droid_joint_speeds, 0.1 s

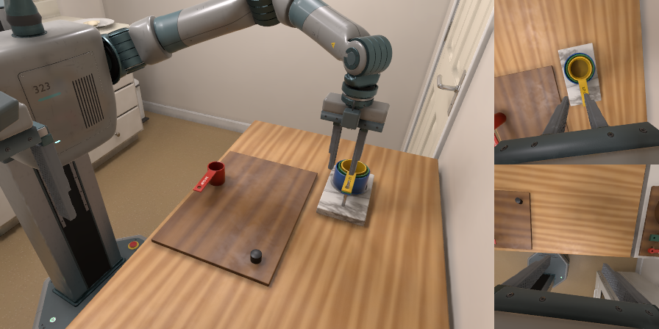R joints 123 60 -93 117 -64 105 -120, 467 -332 255, 0 0 -100, 0 -100 0, 128. L joints 114 25 -123 69 -61 79 127, 737 231 120, 0 0 -100, 100 4 0, 38. Torso joints 630. Camera 840 -433 568, -39 72 -58, 88 48 1

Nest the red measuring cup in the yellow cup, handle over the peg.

[-0.01, 0.00, 0.00, -0.01, 0.00, 0.00, -0.01, 0.00, 0.06, 0.15, 0.16, 0.57, -0.17, -0.03, -0.79, 0.70, 0.000]
